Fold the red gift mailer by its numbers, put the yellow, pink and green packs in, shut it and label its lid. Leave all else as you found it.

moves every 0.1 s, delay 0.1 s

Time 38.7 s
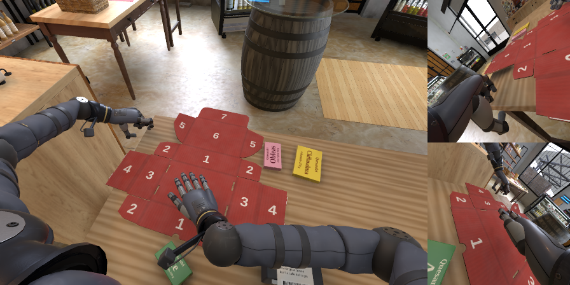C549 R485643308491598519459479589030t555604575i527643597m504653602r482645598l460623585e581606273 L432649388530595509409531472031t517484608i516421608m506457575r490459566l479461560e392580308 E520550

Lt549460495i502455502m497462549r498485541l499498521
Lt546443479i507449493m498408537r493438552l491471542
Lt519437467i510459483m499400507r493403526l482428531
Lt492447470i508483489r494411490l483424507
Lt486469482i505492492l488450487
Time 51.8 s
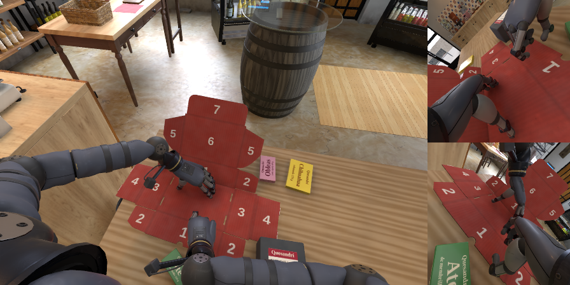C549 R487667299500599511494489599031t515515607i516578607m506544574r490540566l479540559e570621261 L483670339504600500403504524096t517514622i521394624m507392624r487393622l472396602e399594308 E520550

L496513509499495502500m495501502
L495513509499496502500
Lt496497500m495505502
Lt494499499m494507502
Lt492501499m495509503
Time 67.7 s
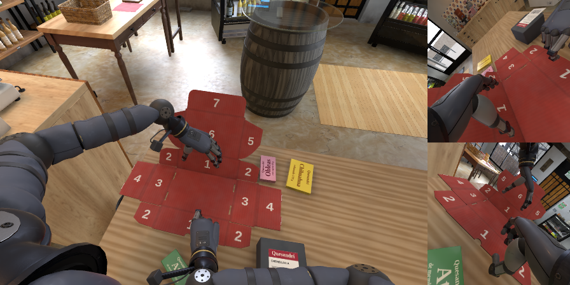C549 R489664300499596527497473596031t516515607i516578607m506544574r490540566l479540559e572620260 L489645359502600501402502521096t515512623i521394624m504394625r487393622l472396602e407586318 E520550

L507496529
L505507522
L503511517
L502511512
L502508509
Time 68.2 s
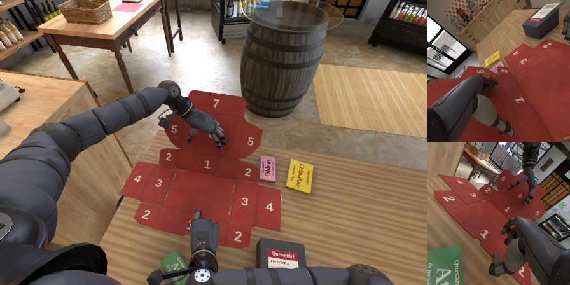C549 R489664300499596527497473596031t516515607i516578607m506544574r490540566l479540559e572620260 L492645372502600499402502521096t515512623i521394624m504394625r487393622l472396602e417587323 E520550

L502505505
hold
hold
hold
hold
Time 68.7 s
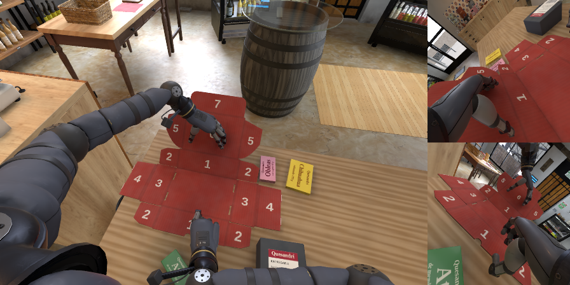C549 R489664300499596527497473596031t516515607i516578607m506544574r490540566l479540559e572620260 L493646374502600500402502521096t515512623i521394624m504394625r487393622l472396602e418588324 E520550

hold
R500499499
hold
R500500499
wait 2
L501504503
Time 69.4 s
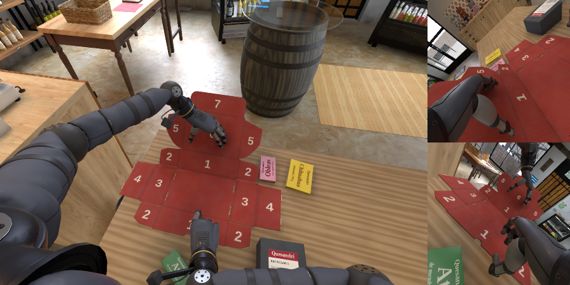C549 R489664300499596527497473596031t516515607i516578607m506544574r490540566l479540559e572620260 L493646374502600500402502521096t515512623i521394624m504394625r487393622l472396602e418588324 E520550

L501508506
L502510508
L502509507
L501506504
hold
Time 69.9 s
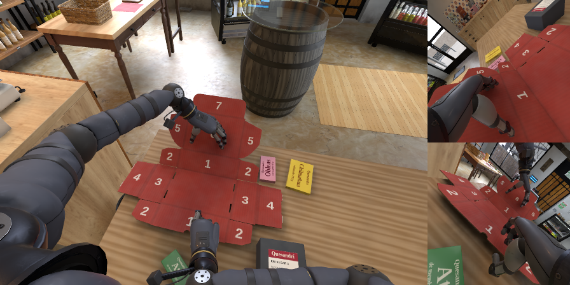C549 R489664300499596527497473596031t516515607i516578607m506544574r490540566l479540559e572620260 L494651377502600500402502521096t515512623i521394624m504394625r487393622l472396602e422589324 E520550

L500500500
hold
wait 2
R501507504501500500500
R501513508502500500500
R502511512
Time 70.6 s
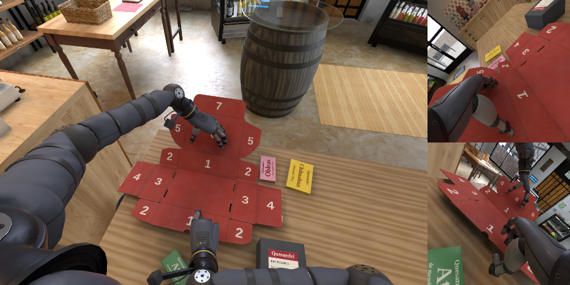C549 R490666301499596528497472596031t516515607i516578607m506544574r490540566l479540559e572620260 L494651377502600500402502521096t515512623i521394624m504394625r487393622l472396602e423589325 E520550

R503506516e502496507
R505502519e503494509
R504501518e503495507 L500498499
R503500510e502497504 L498491493
R501500503 L496484485
